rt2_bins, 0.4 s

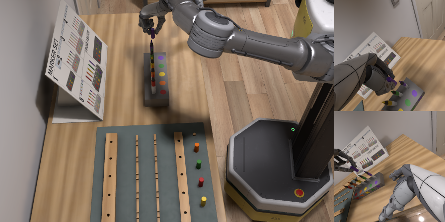R 526 -188 139, -2 90 -43, 91 -16 -38, 104, tips 9 -10 133, 25 112 135, 6 113 135, -11 113 131. L 661 -19 205, -1 1 -100, -99 15 1, 8, tips 16 -37 133, 26 -61 135, 7 -61 135, -11 -47 60. Base. Camera 460 1104 1145, 8 -62 -78, -99 -13 0

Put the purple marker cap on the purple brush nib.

0 128 128 128 128 128 128 0 128 128 128 128 128 128 128 128 128 128 128 128 133 121 120 129 127 120 255 128 128 129 128 128 128 128 128 128 128 128 128 128 128 128
